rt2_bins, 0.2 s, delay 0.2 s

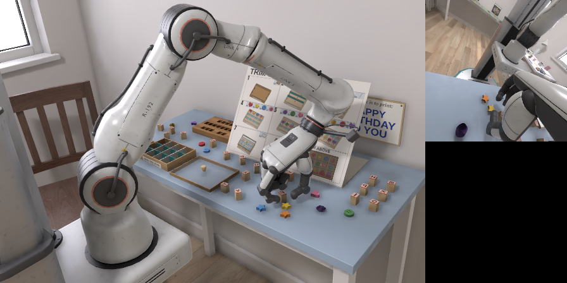R 436 -203 22, -4 2 -100, -88 48 4, 15, tips 24 41 155, 25 93 156, 9 62 105, -14 57 94, -30 55 85. Base. Camera -289 -693 623, 63 64 -43, 68 -73 -8

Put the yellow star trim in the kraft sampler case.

0 128 128 128 128 128 127 227 128 128 128 128 128 128 128 128 128 128 128 128 128 128 128 128 128 128
